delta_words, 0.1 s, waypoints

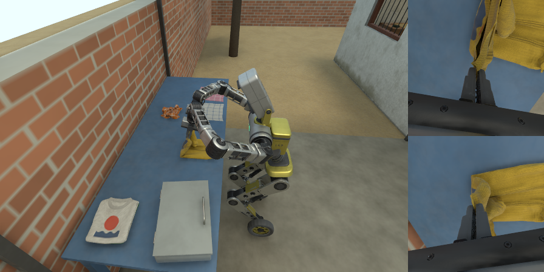R -91 832 1119, -25 97 2, 96 25 -9, 4. L -107 825 974, -25 97 2, 96 25 -10, 4. Base. Camera 1013, -1 65 76, 100 1 0

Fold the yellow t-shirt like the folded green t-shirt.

R right 11 down 3 away 4 tipaway 0 close 4 L right 11 down 4 away 4 tipaway 0 close 4 B500500500
